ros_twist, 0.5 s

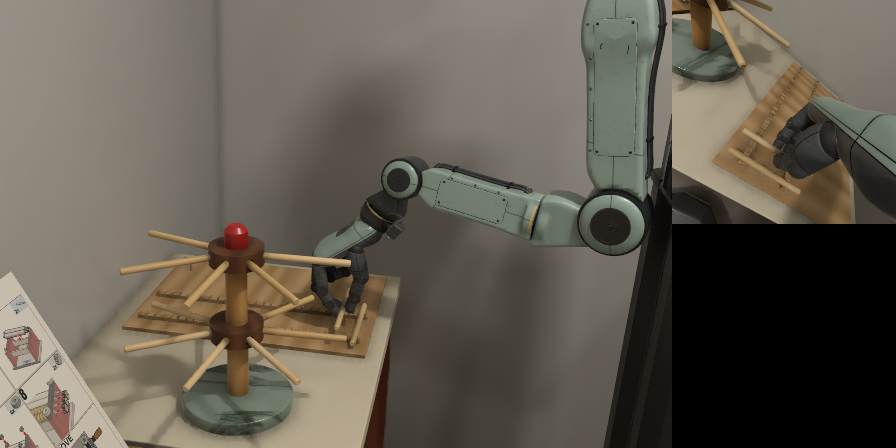R 437 -60 55, -11 0 -99, 99 1 -11, 4, tips 19 43 148, 31 67 150, 8 67 149, -14 50 70. Camera 246 1213 712, 15 -92 -36, -98 -17 3

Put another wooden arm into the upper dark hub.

twist: {linear: {x: 0.021, y: 0.009, z: 0.048}, angular: {x: -0.01, y: -0.06, z: -0.10}}
gripper: {position: 0.000}
thumb: {thumb_x: 0.000, thumb_y: 0.000, thumb_z: 0.000}
index: {index_x: 0.000, index_y: 0.000, index_z: 0.000}
middle: {middle_x: 0.000, middle_y: 0.000, middle_z: 0.000}
ring: {ring_x: 0.000, ring_y: 0.002, ring_z: -0.003}
